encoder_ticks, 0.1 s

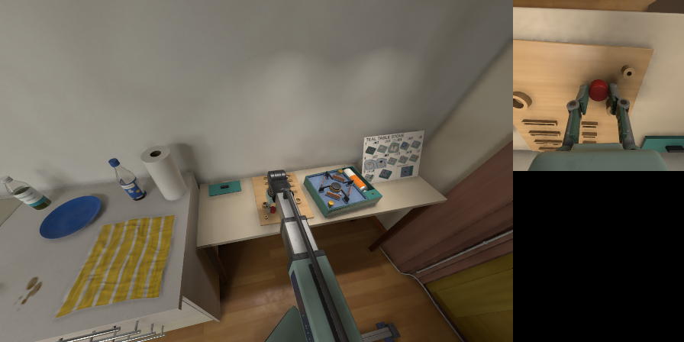R joints -56 88 93 93 0 -88 -6, 407 539 34, 0 0 -100, -89 46 0, 33. Torso joints 596. Base. Camera 10 231 789, 48 53 -70, 74 -67 0
1406,3048,93,93,2049,1051,1978,33,596,0,0,2048

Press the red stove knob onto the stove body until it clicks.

1423,3073,93,93,2049,1025,1964,0,596,0,0,2048
